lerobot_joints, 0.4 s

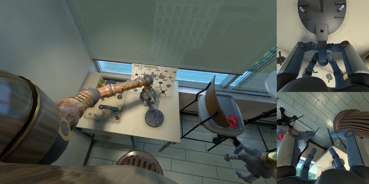R joints 107 89 -128 135 60 -65 -55, 303 -500 1133, 0 0 -100, 0 100 0, 80, tips 0 -50 179, 50 0 179, 0 50 179, -50 0 179. L joints 39 43 -93 80 51 -81 42, 616 97 944, -10 -9 -99, -99 7 9, 34, tips 0 27 178, 27 -4 177, 3 -26 177, -25 3 177. Torso joints 671. Base. Camera 102 19 1902, 52 17 -84, 31 -95 0
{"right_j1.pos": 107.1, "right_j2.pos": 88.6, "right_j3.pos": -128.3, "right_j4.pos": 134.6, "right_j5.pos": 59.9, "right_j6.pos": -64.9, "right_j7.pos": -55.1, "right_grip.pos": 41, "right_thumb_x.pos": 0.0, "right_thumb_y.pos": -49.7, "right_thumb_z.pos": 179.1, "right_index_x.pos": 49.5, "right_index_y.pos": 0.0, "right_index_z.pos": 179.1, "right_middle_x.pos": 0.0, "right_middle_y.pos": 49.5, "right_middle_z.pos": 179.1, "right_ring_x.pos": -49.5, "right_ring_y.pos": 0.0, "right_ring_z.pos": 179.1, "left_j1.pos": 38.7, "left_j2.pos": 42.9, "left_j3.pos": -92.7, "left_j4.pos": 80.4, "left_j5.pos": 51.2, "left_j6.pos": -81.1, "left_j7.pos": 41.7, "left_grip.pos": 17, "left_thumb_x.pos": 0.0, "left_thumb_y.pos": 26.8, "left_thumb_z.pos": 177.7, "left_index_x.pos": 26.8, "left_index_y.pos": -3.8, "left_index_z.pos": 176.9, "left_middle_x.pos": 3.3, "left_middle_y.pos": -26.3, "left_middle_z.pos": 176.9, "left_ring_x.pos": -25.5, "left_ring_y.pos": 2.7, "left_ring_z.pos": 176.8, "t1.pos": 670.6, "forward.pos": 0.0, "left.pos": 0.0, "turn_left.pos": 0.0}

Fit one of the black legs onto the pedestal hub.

{"right_j1.pos": 107.1, "right_j2.pos": 88.5, "right_j3.pos": -128.4, "right_j4.pos": 134.6, "right_j5.pos": 59.8, "right_j6.pos": -64.9, "right_j7.pos": -55.1, "right_grip.pos": 41, "right_thumb_x.pos": 0.0, "right_thumb_y.pos": -49.6, "right_thumb_z.pos": 179.2, "right_index_x.pos": 49.6, "right_index_y.pos": 0.0, "right_index_z.pos": 179.2, "right_middle_x.pos": 0.0, "right_middle_y.pos": 49.6, "right_middle_z.pos": 179.2, "right_ring_x.pos": -49.6, "right_ring_y.pos": 0.0, "right_ring_z.pos": 179.2, "left_j1.pos": 38.7, "left_j2.pos": 43.1, "left_j3.pos": -93.6, "left_j4.pos": 80.5, "left_j5.pos": 50.9, "left_j6.pos": -80.3, "left_j7.pos": 41.9, "left_grip.pos": 9, "left_thumb_x.pos": 2.0, "left_thumb_y.pos": 6.8, "left_thumb_z.pos": 165.7, "left_index_x.pos": 0.8, "left_index_y.pos": 16.1, "left_index_z.pos": 160.9, "left_middle_x.pos": -13.7, "left_middle_y.pos": -1.3, "left_middle_z.pos": 160.9, "left_ring_x.pos": -1.5, "left_ring_y.pos": -15.3, "left_ring_z.pos": 160.8, "t1.pos": 671.1, "forward.pos": -0.1, "left.pos": -0.1, "turn_left.pos": 0.0}
